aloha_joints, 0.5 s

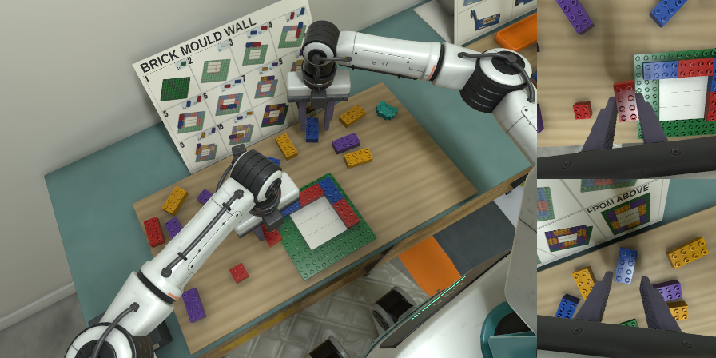R joints 89 19 -87 60 -92 92 -104, 585 -139 76, -1 0 -100, -57 -82 1, 45. L joints 93 32 -90 106 93 -91 73, 425 108 96, 0 0 -100, -1 -100 0, 30. Torso joints 328. Base. Camera 206 196 834, 39 -19 -90, -56 -83 -6
[1.625, 0.562, -1.563, 1.852, 1.625, -1.596, 1.277, 0.24, 1.547, 0.328, -1.514, 1.050, -1.604, 1.612, -1.816, 0.35, 0.328, 0.000, 0.000, 0.000]

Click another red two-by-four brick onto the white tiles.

[1.622, 0.427, -1.607, 1.822, 1.616, -1.543, 1.307, 0.00, 1.535, 0.301, -1.521, 0.972, -1.619, 1.586, -1.821, 0.35, 0.321, 0.000, 0.000, 0.000]
